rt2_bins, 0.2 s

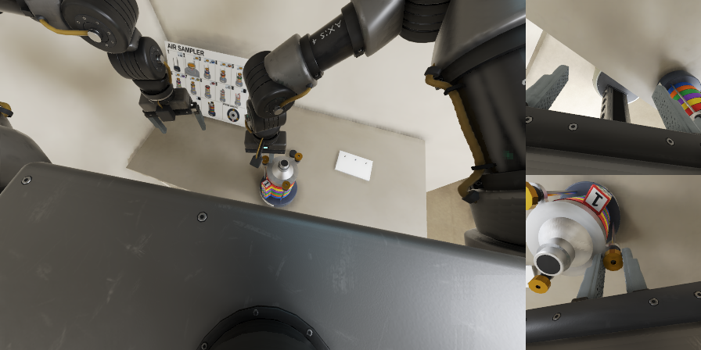R 380 58 246, 0 -1 -100, -15 99 -1, 23. L 401 320 317, 0 0 -100, 29 -96 0, 110. Base. Camera 108 12 752, 39 8 -92, 20 -98 0

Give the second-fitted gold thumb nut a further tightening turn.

0 128 128 128 129 129 68 254 128 128 128 128 128 128 0 128 128 128
